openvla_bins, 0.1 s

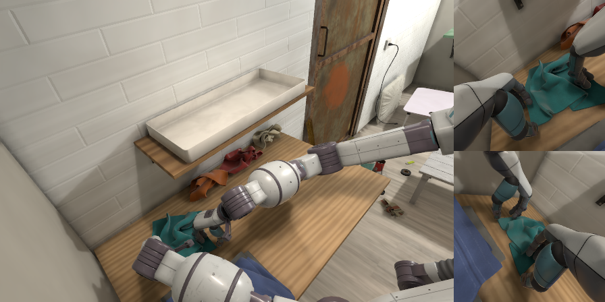R -60 324 917, 10 78 61, -92 -16 35, 45, tips 21 26 153, 30 90 155, 6 91 155. L -216 386 859, 10 78 62, 61 44 -66, 45, tips 21 -26 153, 30 -91 155, 6 -91 155. Base. Camera 844, -11 -78 -61

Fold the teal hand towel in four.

128 130 129 129 126 130 96 128 128 128 128 128 128 128 128 128 130 129 130 130 128 128 97 128 128 128 128 128 128 128 128 128 128 128 128
